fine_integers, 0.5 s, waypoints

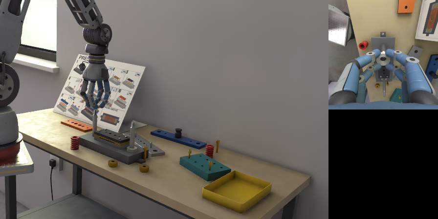R 652 173 954, 0 0 -100, 91 41 0, 10, tips 19 -13 147, 18 13 146, -18 13 147, -18 -13 146. Camera 214 -1160 1308, 46 85 -25, 89 -46 8
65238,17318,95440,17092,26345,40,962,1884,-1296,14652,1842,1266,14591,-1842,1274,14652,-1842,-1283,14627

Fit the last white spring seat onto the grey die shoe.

65325,17298,94463,17101,26352,42,0,1876,-1036,14495,1842,960,14474,-1842,865,14530,-1842,-916,14498
